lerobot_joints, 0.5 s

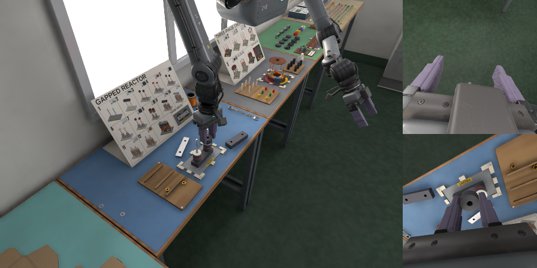R joints -17 117 -49 130 -20 -11 -60, 174 -485 159, 0 0 -100, -12 -99 0, 33. L joints 34 15 -68 94 19 -75 51, 563 0 175, 71 0 -71, 0 -100 0, 94. Torso joints 546. Base. Camera 647 -1016 799, -52 54 -66, 73 68 -1
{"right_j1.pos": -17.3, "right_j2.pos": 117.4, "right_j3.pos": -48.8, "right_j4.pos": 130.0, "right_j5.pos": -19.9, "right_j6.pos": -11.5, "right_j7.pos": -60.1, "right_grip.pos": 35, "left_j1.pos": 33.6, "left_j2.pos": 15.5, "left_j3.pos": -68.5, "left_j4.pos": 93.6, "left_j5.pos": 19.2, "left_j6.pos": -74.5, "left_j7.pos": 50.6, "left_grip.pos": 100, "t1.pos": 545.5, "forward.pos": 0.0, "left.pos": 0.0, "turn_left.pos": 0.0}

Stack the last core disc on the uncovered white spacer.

{"right_j1.pos": -15.5, "right_j2.pos": 121.1, "right_j3.pos": -59.8, "right_j4.pos": 130.5, "right_j5.pos": -10.8, "right_j6.pos": -9.8, "right_j7.pos": -65.8, "right_grip.pos": 29, "left_j1.pos": 33.6, "left_j2.pos": 15.5, "left_j3.pos": -68.5, "left_j4.pos": 93.5, "left_j5.pos": 19.2, "left_j6.pos": -74.6, "left_j7.pos": 50.6, "left_grip.pos": 100, "t1.pos": 545.6, "forward.pos": 0.0, "left.pos": 0.0, "turn_left.pos": 0.0}
